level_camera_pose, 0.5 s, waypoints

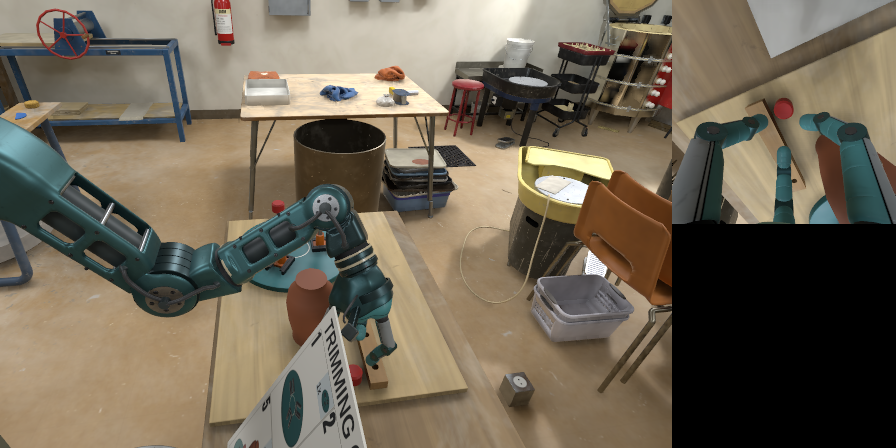R 51 532 437, -1 100 -6, -73 3 69, 43, tips 0 -30 152, 26 15 152, -26 15 152. Base. Camera 608, 2 56 83, 100 -3 0
R513633359499600494427503569043t500500500i500500500m500500500 B500500500

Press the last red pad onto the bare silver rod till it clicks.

R510636355503600493435507576044t500500499i500500499m501499499
